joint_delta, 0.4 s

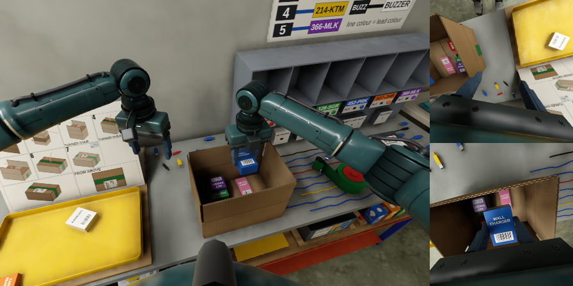R joints 64 18 -67 75 63 -97 35, 525 -87 192, -1 -1 -100, 28 -96 0, 49. L joints 76 36 -78 91 79 -94 -139, 500 166 250, -1 0 -100, 21 98 -1, 80. Torso joints 486. Base. Head 0 44. Camera 111 1 658, 72 0 -70, 0 -100 0

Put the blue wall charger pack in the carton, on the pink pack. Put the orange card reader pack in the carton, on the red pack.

R442473478402448610448490 L501500499499498498493500 B500500500
